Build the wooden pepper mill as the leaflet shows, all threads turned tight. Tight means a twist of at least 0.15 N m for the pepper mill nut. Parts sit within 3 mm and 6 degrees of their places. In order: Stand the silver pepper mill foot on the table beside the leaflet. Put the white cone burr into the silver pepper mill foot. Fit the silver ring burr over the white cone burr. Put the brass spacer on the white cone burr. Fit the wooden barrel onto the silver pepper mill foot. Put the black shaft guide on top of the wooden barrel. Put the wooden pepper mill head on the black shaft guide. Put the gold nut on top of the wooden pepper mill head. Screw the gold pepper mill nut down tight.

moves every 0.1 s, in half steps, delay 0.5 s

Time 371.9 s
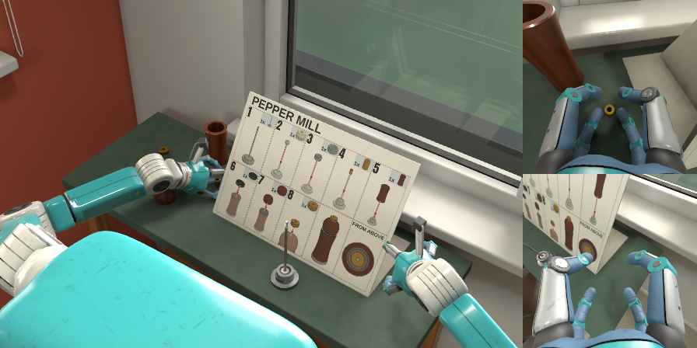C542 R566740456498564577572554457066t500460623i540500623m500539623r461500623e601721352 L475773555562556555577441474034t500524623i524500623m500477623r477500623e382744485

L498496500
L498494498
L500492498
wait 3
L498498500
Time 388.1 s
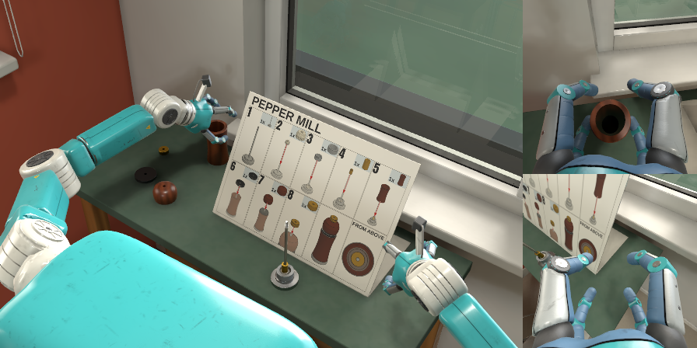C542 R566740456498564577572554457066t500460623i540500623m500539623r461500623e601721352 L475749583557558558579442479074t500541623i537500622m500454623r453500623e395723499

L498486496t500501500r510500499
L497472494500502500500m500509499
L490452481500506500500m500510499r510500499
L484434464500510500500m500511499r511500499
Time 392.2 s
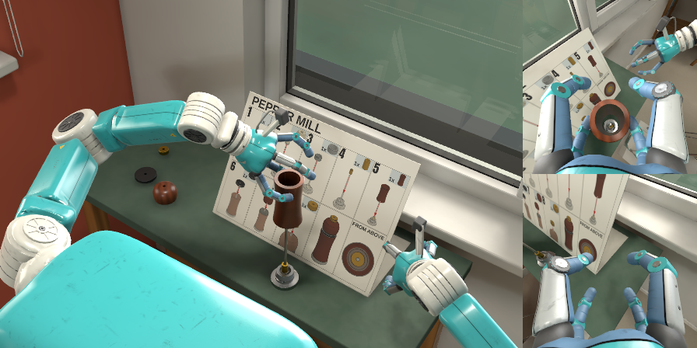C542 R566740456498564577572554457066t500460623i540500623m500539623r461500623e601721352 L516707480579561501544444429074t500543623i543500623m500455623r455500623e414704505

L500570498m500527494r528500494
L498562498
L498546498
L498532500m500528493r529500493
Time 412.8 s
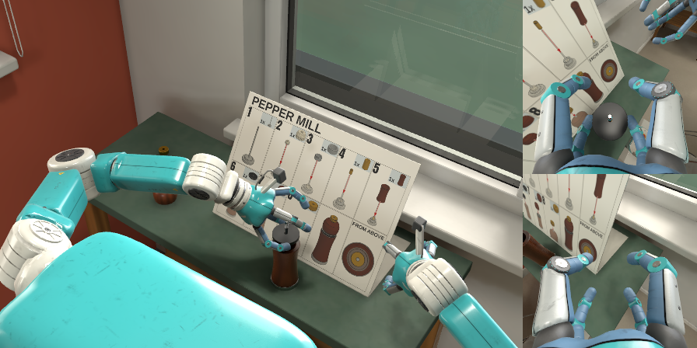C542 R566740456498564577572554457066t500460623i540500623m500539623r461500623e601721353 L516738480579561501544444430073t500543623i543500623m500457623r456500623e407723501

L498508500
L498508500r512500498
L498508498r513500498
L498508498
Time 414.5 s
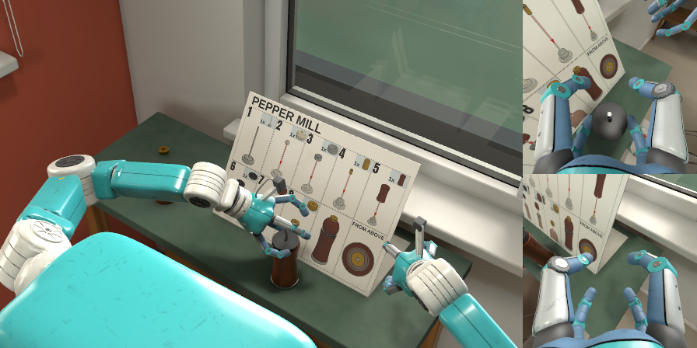C542 R566740456498564577572554457066t500460623i540500623m500539623r461500623e601721353 L516743480579561501544444429073t500543623i543500623m500456623r457500623e406726500

L500504502500470500500t500506500i506500500m500507500r505500500
L498502500500482500500t500514500i514500500m500497501r495500501
L498502500t500516500i516500500m500491502r490500502
Lm500488501r488500501
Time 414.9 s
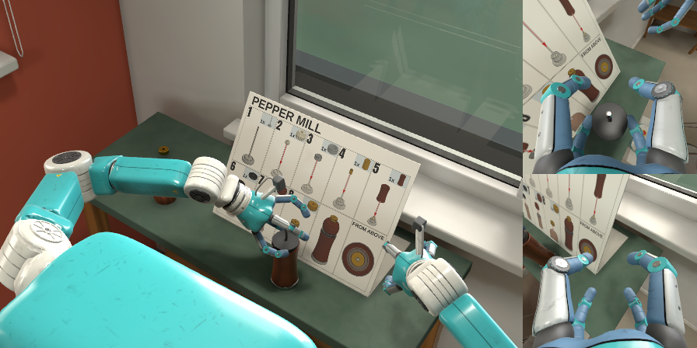C542 R566740456498564577572554457066t500460623i540500623m500539623r461500623e601721353 L516743480580561498540444428073t500543623i543500623m500457623r457500623e406725500

Lm500487500r488500500
Lm500490499r492500499
hold
Lm500497499r498500499
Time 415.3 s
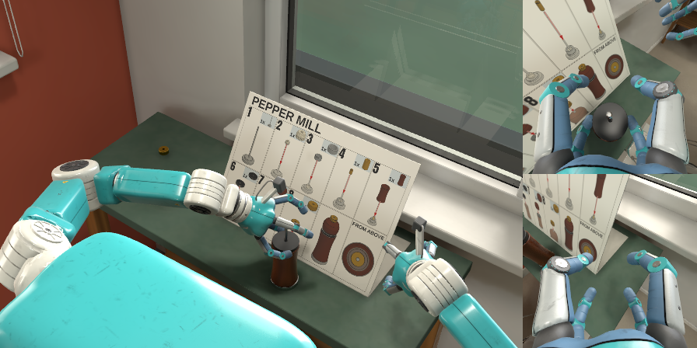C542 R566740456498564577572554457066t500460623i540500623m500539623r461500623e601721353 L516743481579561511551444435083t500552623i551500624m500456623r454500624e408729499

hold
hold
hold
hold
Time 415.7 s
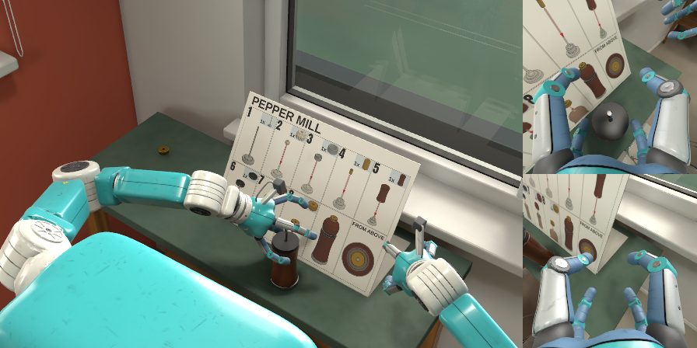C542 R566740456498564577572554457066t500460623i540500623m500539623r461500623e601721353 L516743481579561511552444435104t500560623i560500624m500442624r441500624e408729499

L492484499
L484470498t500497500i497500500m500503500r503500500
L472460499t500495501i496500501m500505501r505500501
L460456501t500498500i498500500m500502500r502500500
L451462518500498500500t500497500i496500500m500505500r504500500
L449470538t500493500i490500500m500511500r510500500
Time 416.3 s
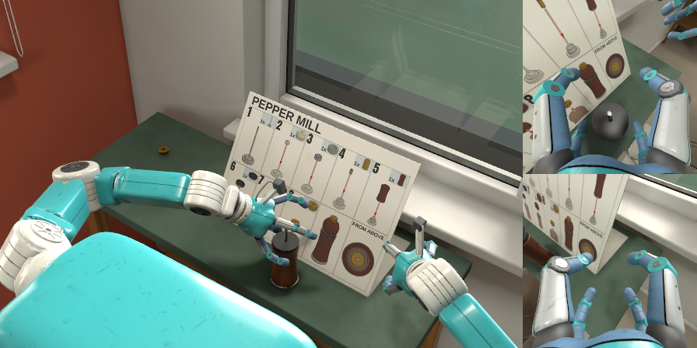C542 R566740456498564577572554457066t500460623i540500623m500539623r461500623e601721353 L515742481579561511552444435106t500560623i560500624m500440623r440500624e408728499

L443480558500498500500t500499500i499500500m500502500r502500500
L435486571500498502500t500503500i503500500m500496500r497500500e411458489
L431496574500496502500i506500499r494500499e410460481
L431506574500492500500e415470474
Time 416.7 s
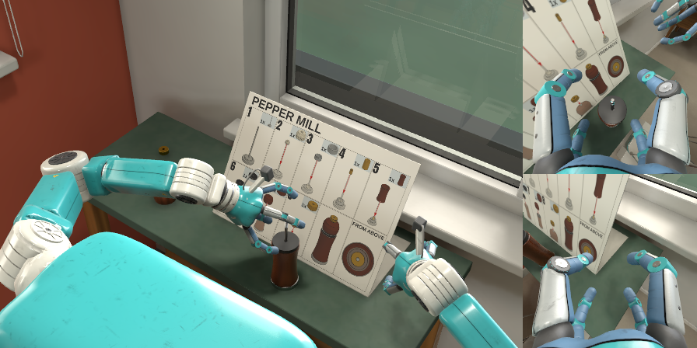C542 R566740456498564577572554457066t500460623i540500623m500539623r461500623e601721353 L509735481579561511552444435100t500556623i557500624m500444624r443500624e404724500

L431520572500486498500e421480468
L429526570500482498500
L430532566500478500500
L432534566502474498500
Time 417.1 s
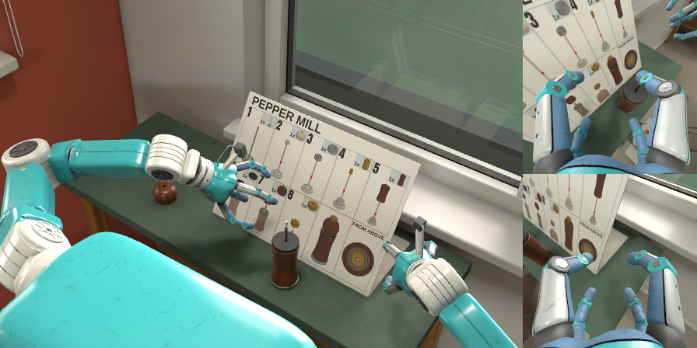C542 R566740456498564577572554457066t500460623i540500623m500539623r461500623e601721352 L494732497578561513554445437098t500556623i555500624m500445624r445500624e382714498

L432538564502470498500
L430538564502468498500
L430536566502468498500
L432534566500468498500
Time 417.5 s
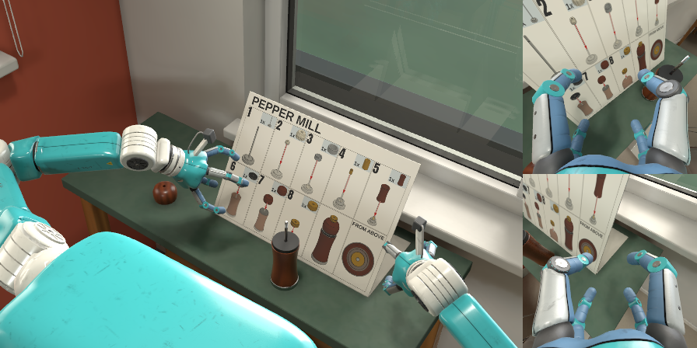C542 R566740456498564577572554457066t500460623i540500623m500539623r461500623e601721353 L479738513576561523561444444100t500557623i557500623m500444624r443500623e367710491

L434530567500468496500
L436526565502468496500e482510482
L445522556502472498500
L456518545502478498500
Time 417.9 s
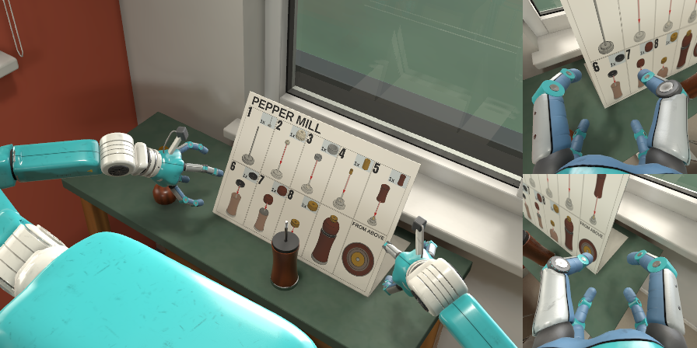C542 R566740456498564577572554457066t500460623i540500623m500539623r461500623e601721353 L463746528570559541572444459100t500557623i557500623m500444624r443500623e357710484

L470516531502484500500
L482512518500490500500
L493506507500494500500
hold
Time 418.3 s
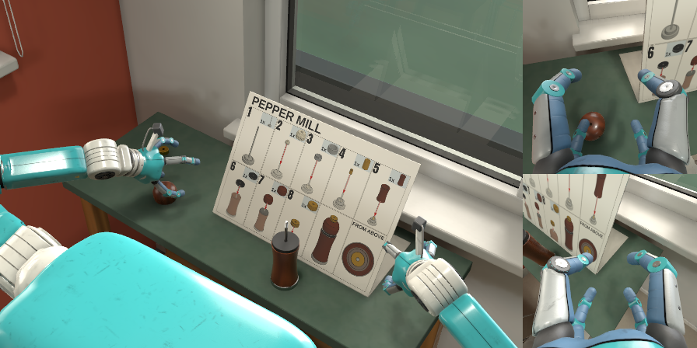C542 R566740456498564577572554457066t500460623i540500623m500539623r461500623e601721353 L450752542560557556578442476100t500557623i557500623m500444624r443500623e353712480

hold
hold
L502506498
L502516498500500498500
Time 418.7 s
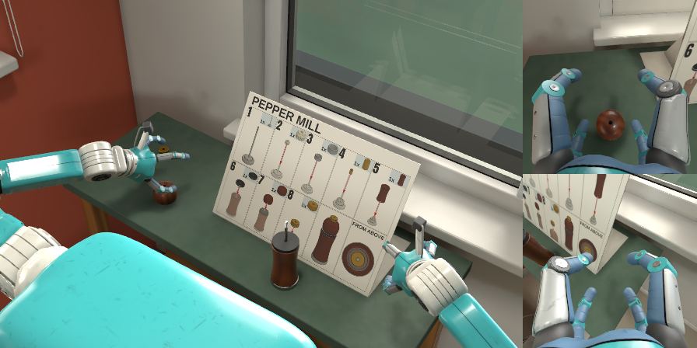C542 R566740456498564577572554457066t500460623i540500623m500539623r461500623e601721353 L445756547555557561579442482100t500557623i557500623m500444624r443500623e353715479

L500524498
L500528498
L500528498
L500528498
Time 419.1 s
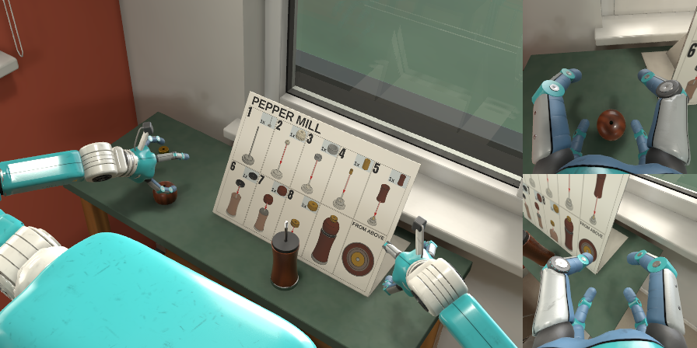C542 R566740456498564577572554457066t500460623i540500623m500539623r461500623e601721353 L445756547555557561580442482100t500557623i557500623m500444624r443500623e353716479

L500522498
L500516498
L498508500
hold
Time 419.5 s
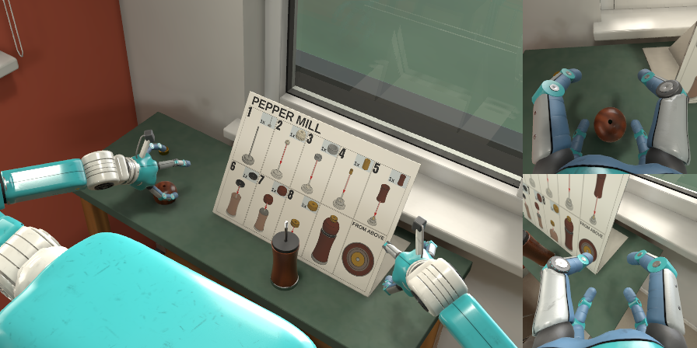C542 R566740456498564577572554457066t500460623i540500623m500539623r461500623e601721353 L445763547555556561579441483100t500557623i557500623m500444624r443500623e354721478

hold
Lt500495500i495500500m500503500r505500500
Lt500488500i488500500m500511500r512500500
hold
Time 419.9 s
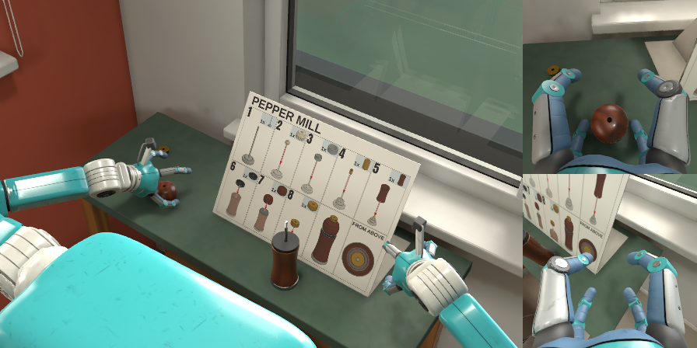C542 R566740456498564577572554457066t500460623i540500623m500539623r461500623e601721353 L446767547555556561579441482100t500557623i557500623m500444624r443500623e355724478

Lt500500499i497500501m500502500r503500501
Lt500498500i493500500m500506500r508500500
Lt500493499i487500499m500513499r514500499
L500498498t500490499i484500498m500516498r517500498
hold
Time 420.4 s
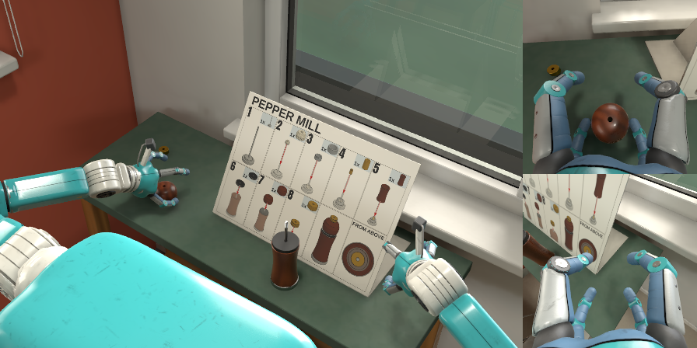C542 R566740456498564577572554457066t500460623i540500623m500539623r461500623e601721353 L445767547555556561579441483083t500547624i548500623m500451624r452500623e355724478

Lt500503501i508500501m500502500r500500499
Lt500505501i511500501r500500499
Lr501500500
Lm500503499
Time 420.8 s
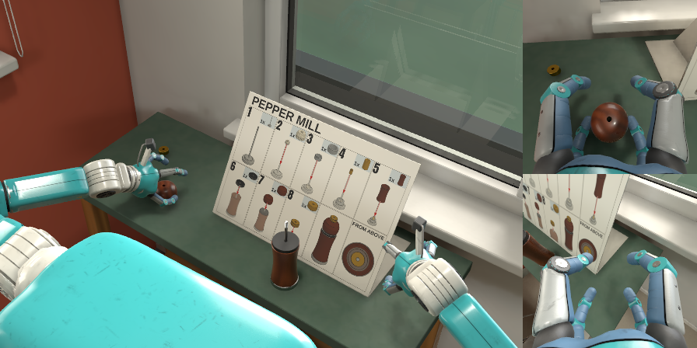C542 R566740456498564577572554457066t500460623i540500623m500539623r461500623e601721353 L445767547555556561579441483075t500542623i537500623m500454623r455500623e355724478

Lm500504499
L500494498500502500500r504500500
L505482495m500504500
L514468488500504500500m500504500r505500500
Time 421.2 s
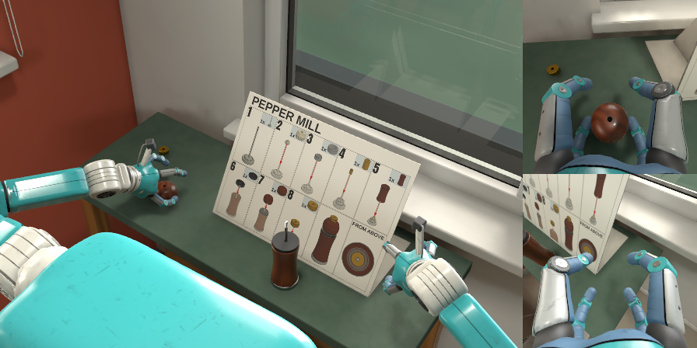C542 R566740456498564577572554457066t500460623i540500623m500539623r461500623e601721353 L446767547555556561579441483078t500544623i543500623m500453624r453500623e355725478

L534452472500506500500m500505500
L552442456500508500500r506500500
L563438447500508502500e523490525
L569438444500510502500m500506500r506500500e533494530
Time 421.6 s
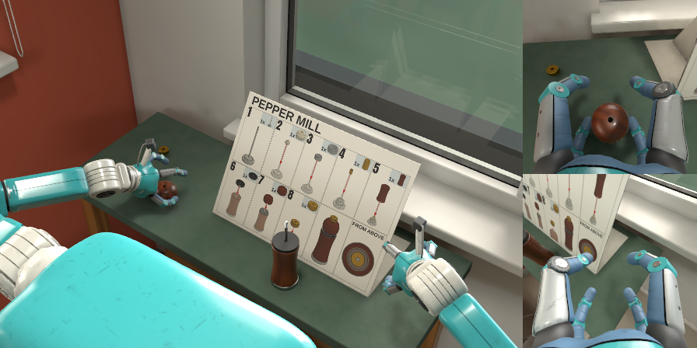C542 R566740456498564577572554457066t500460623i540500623m500539623r461500623e601721353 L446766546556556561579441482078t500545623i544500623m500454623r453500623e355724478

L573438442500510500500r506500500e540500533
L573438442500510500500r507500500
L573438444500512500500
L573438446500514500500m500507500
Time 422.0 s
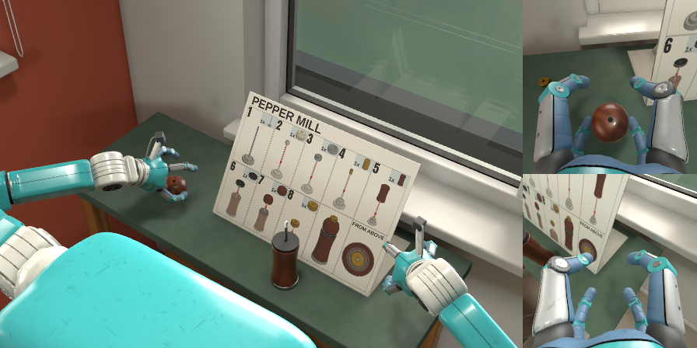C542 R566740456498564577572554457066t500460623i540500623m500539623r461500623e601721353 L456755538559557558578442478078t500545623i544500623m500454623r453500623e357721482

L573438446498514502500r507500500
L575436447498516502500
L575436447500520502500r508500499
L573438448500524500500m500508499
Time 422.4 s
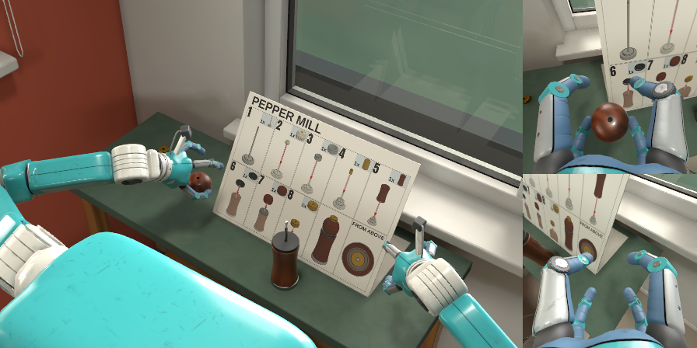C542 R566740456498564577572554457066t500460623i540500623m500539623r461500623e601721353 L473742526563557553576442471078t500545623i544500623m500454623r454500623e368721489

L573442446500526500500
L575448443500528502500r508500499
L578456437498532502500
L577466433498536502500m500508499r509500499
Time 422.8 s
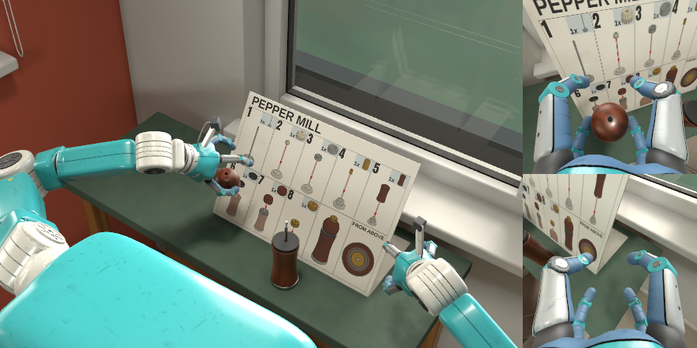C542 R566740456498564577572554457066t500460623i540500623m500539623r461500623e601721353 L489728514568558544573443462077t500545623i544500623m500454623r454500623e385720498

L575480429500536502500m500509499
L571492428500534500500
L560506435500530500500
L547514447500524500500
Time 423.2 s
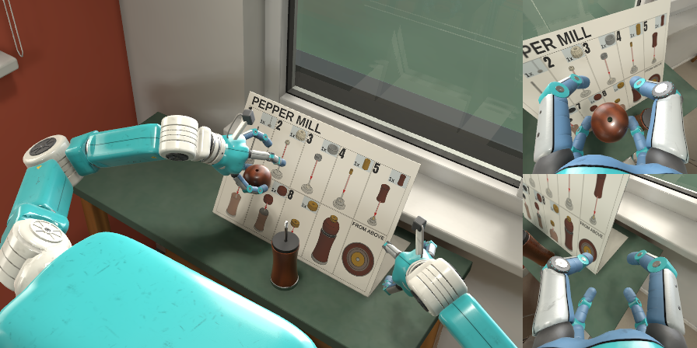C542 R566740456498564577572554457066t500460623i540500623m500539623r461500623e601721353 L506718501575559528564444448077t500545623i544500623m500454623r454500623e402715503

L529514463500516500500m500510499r509500499
L515514478498510500500
L505508491498506500500r510500499
L500502496500502500500m500510500
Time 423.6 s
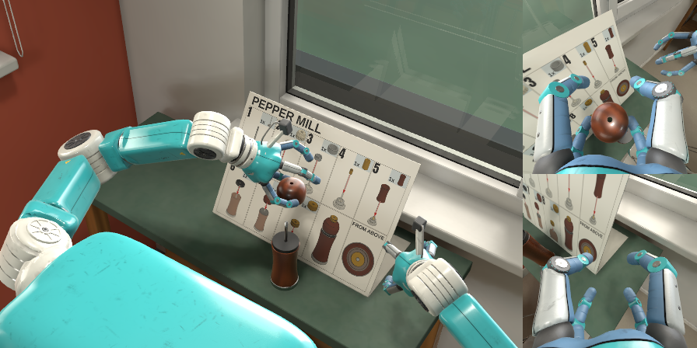C542 R566740456498564577572554457066t500460623i540500623m500539623r461500623e601721353 L522716486579560508550444434077t500545623i544500623m500454623r454500623e418714503

hold
Lm500511500
Lm500511499
hold
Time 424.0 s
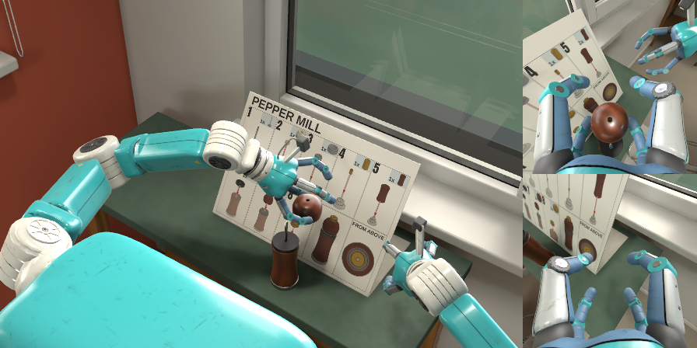C542 R566740456498564577572554457066t500460623i540500623m500539623r461500623e601721353 L526720481580560500543443430077t500545623i544500623m500454623r454500623e422717502

L494496499r511500499
L490498499m500511499
L488498499
L488498499
L488498499m500512498
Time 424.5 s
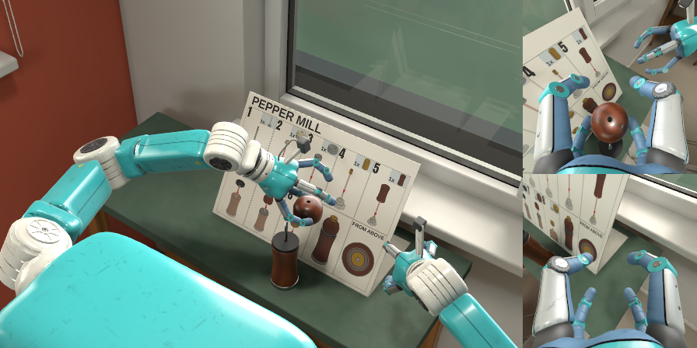C542 R566740456498564577572554457066t500460623i540500623m500539623r461500623e601721353 L527720480580561501543444430077t500545623i544500623m500454624r454500623e422717502

L488500499
L488500499
L488498499r512500499
L488498499
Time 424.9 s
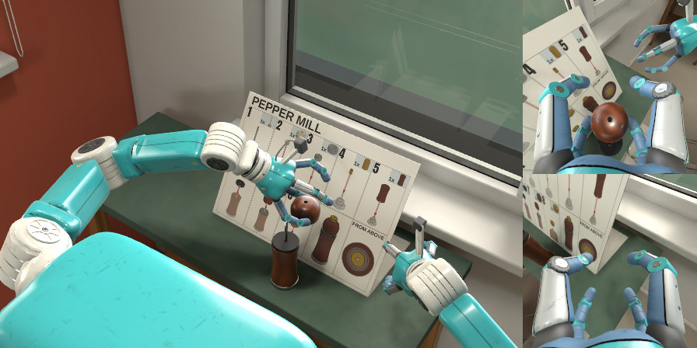C542 R566740456498564577572554457066t500460623i540500623m500539623r461500623e601721353 L525720480580560501543444430077t500545623i544500623m500454623r454500623e420717502

L486498498
L486498498
L488500499
L488500497r513500499
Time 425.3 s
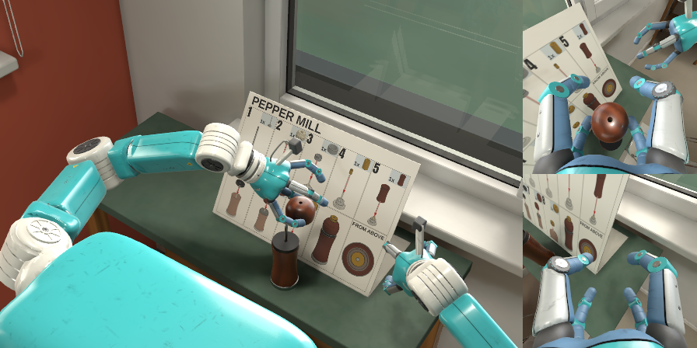C542 R566740456498564577572554457066t500460623i540500623m500539623r461500623e601721353 L522720480580561501543444430077t500545623i544500623m500455623r454500623e418717502

L488498497
L488498499
L488500499m500512499
L490502499
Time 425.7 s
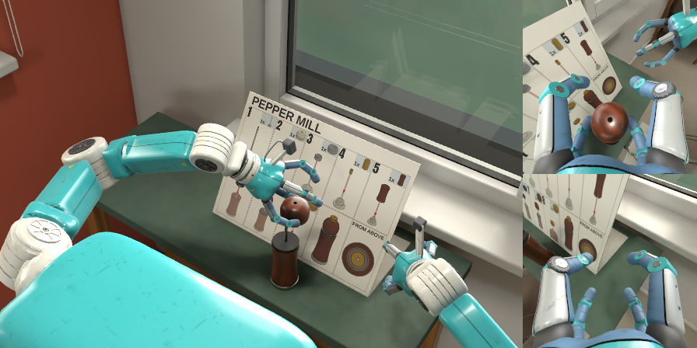C542 R566740456498564577572554457066t500460623i540500623m500539623r461500623e601721353 L520721480580560501543444430077t500545623i544500623m500455623r454500623e415718502

L492504497r513500499
L496508498m500513498
L498510500
L500508500
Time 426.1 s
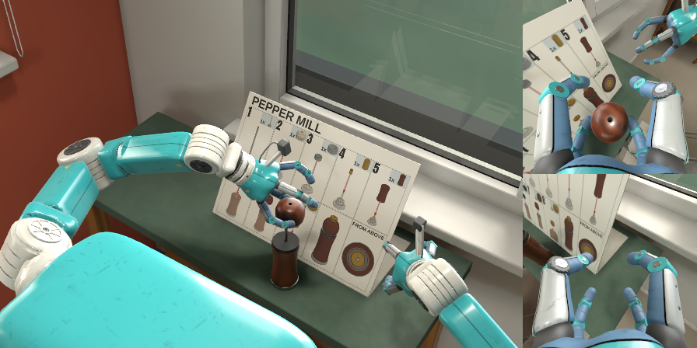C542 R566740456498564577572554457066t500460623i540500623m500539623r461500623e601721353 L517721480580561501543444430077t500545623i544500623m500455623r454500623e413718502

L500508498r514500499
L498508498
L498508498
L498508498m500513499r514500498
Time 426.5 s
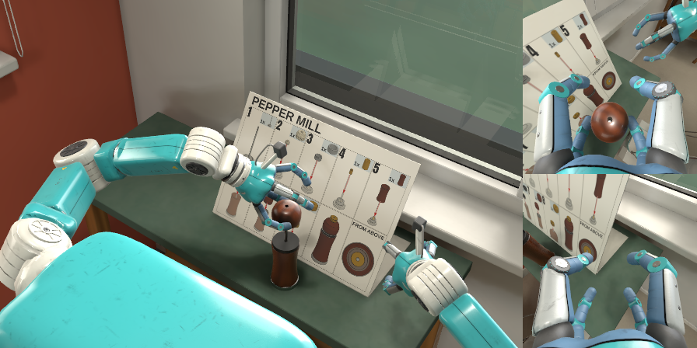C542 R566740456498564577572554457066t500460623i540500623m500539623r461500623e601721353 L516723480580561501543444430077t500545623i544500623m500455623r454500623e411719502

L498508498
L500508498
L500508498r514500498
L498508500
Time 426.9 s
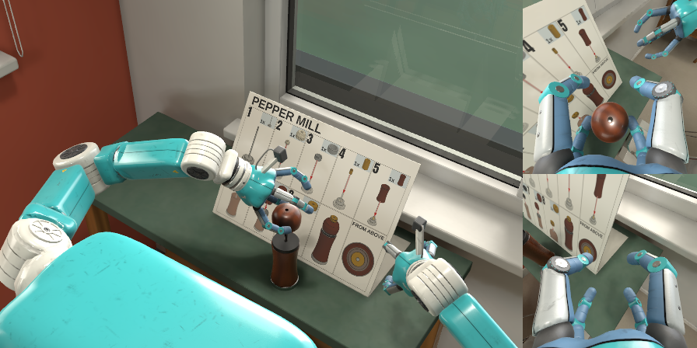C542 R566740456498564577572554457066t500460623i540500623m500539623r461500623e601721353 L516725480580561501543444430076t500545623i544500623m500455623r454500623e411721502

L498508500
L498508498m500514498
L500510498m500515498
L500508498
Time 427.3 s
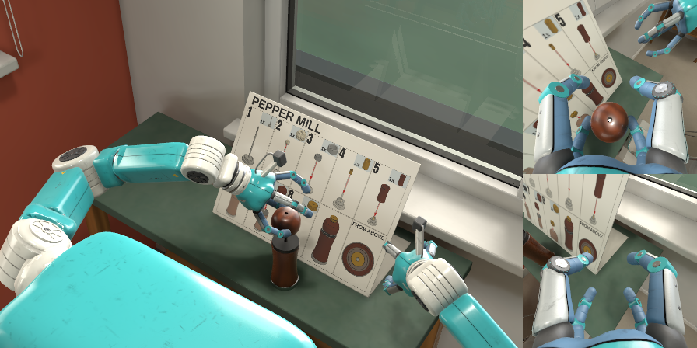C542 R566740456498564577572554457066t500460623i540500623m500539623r461500623e601721353 L516728480580561501543444430077t500545623i544500623m500454623r455500623e410722501

L498508500
L498508498
L498508498
L498508498
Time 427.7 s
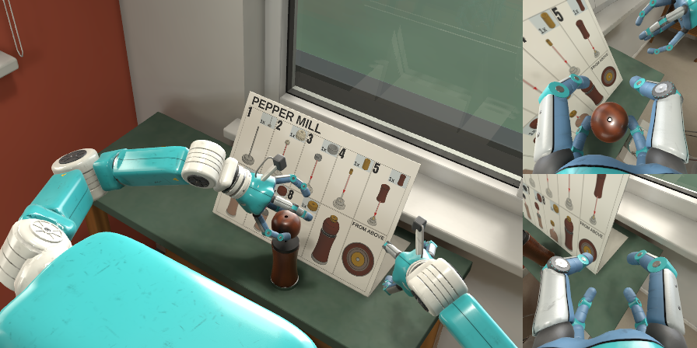C542 R566740456498564577572554457066t500460623i540500623m500539623r461500623e601721353 L516730480580561501543444430077t500545623i544500623m500454623r455500623e410724501

L498508500
L500508500m500516498
L500508498
L498508498
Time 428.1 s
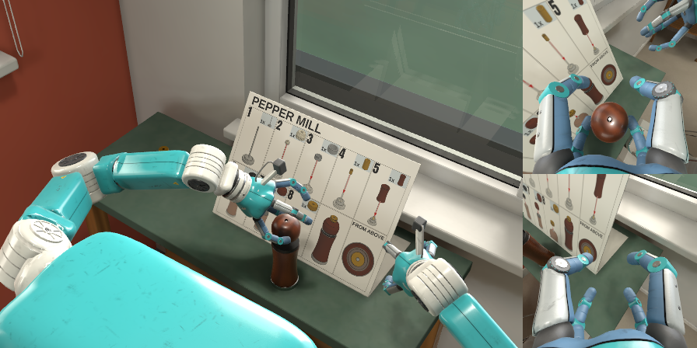C542 R566740456498564577572554457066t500460623i540500623m500539623r461500623e601721353 L516733480580561501543444430077t500545623i544500623m500454623r455500623e409725500

L498508498
L498508500r514500497
L498510500
L498514500
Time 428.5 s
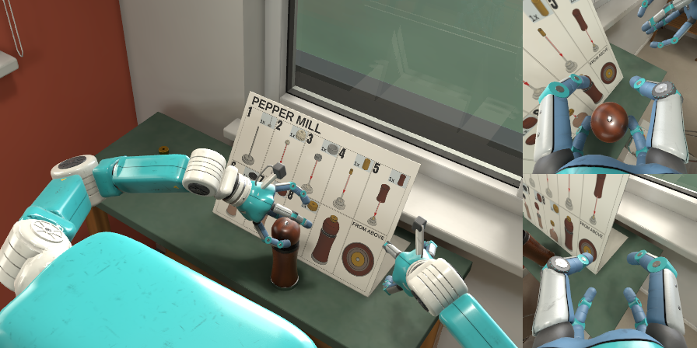C542 R566740456498564577572554457066t500460623i540500623m500539623r461500623e601721353 L516735480580561501543444430077t500545623i544500623m500454623r455500623e409727500

L500496500m500516498r514500498
Lm500516498
L500498500r514500499
hold
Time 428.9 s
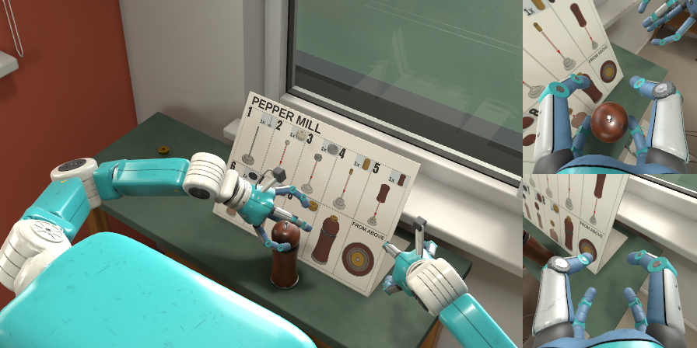C542 R566740456498564577572554457066t500460623i540500623m500539623r461500623e601721353 L516737480580560501543444430077t500545623i544500623m500455623r455500623e408728499

hold
hold
Lt500507500i507500500m500510499r508500500
Lt500515500i515500500m500500502r497500502
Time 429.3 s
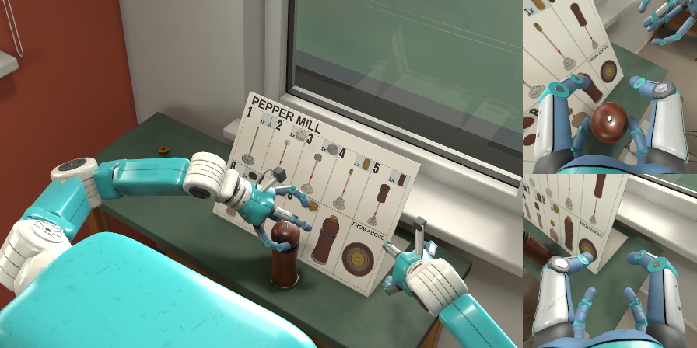C542 R566740456498564577572554457066t500460623i540500623m500539623r461500623e601721353 L516737480580561501543444430077t500545623i544500623m500455623r455500622e408728499

Lt500516500i516500500m500494502r492500503
Lm500492502r490500502
Lm500490501r490500501
Lm500489499r491500499
Lm500492498r494500498
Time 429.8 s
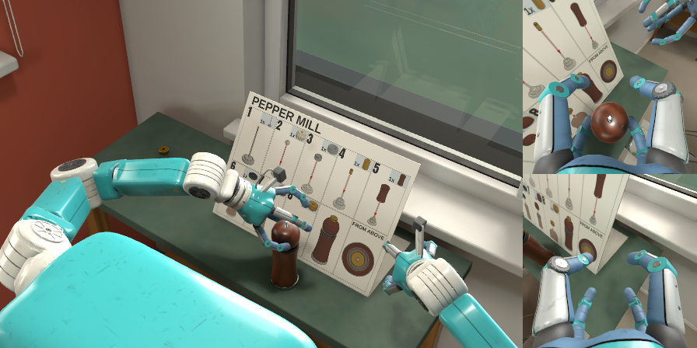C542 R566740456498564577572554457066t500460623i540500623m500539623r461500623e601721353 L516737480580561501543444430080t500548623i548500623m500455623r454500623e408728499

Lm500494498r496500498
hold
hold
hold
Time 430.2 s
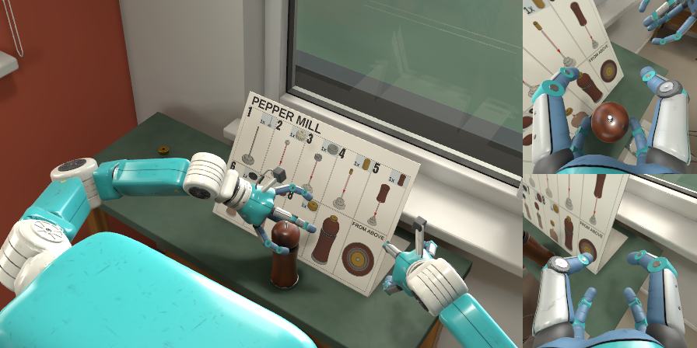C542 R566740456498564577572554457066t500460623i540500623m500539623r461500623e601721353 L516737480580561501544444430103t500562623i561500623m500445625r443500625e408728499

hold
L492482499
L482468498t500495500i496500500m500504500r504500500
L468458498t500487500i488500500m500511500r511500500
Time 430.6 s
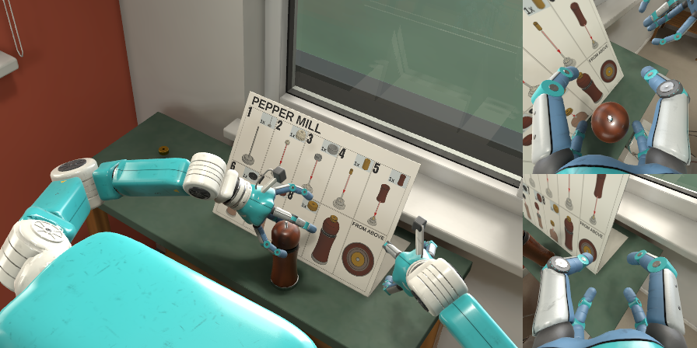C542 R566740456498564577572554457066t500460623i540500623m500539623r461500623e601721353 L516737480580561501543444430111t500562623i561500623m500438623r438500623e408728499

L454456500i488500500m500511500r511500500
L441464519500494500500i488500500m500511500r511500500
L435478540500490502500t500496500i488500500m500511500r511500500
L428492560500488502500t500497500i488500500m500512500r512500500
L427498572498486502500t500495500i488500500m500512500r512500500
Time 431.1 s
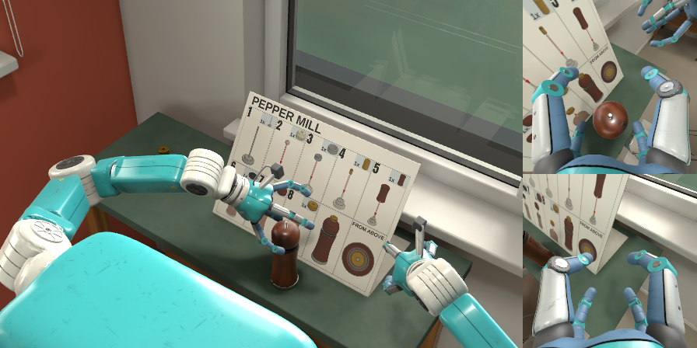C542 R566740456498564577572554457066t500460623i540500623m500539623r461500623e601721353 L514733480580560501543444430106t500559623i559500623m500440623r440500623e406725500

L428504578498486502500t500493500i488500500m500512500r512500500
L432508580500486502500t500492500i495500500m500507500r507500500
L436514583500484502500t500489500i495500500m500505500r505500500
L438516583500482502500t500497500
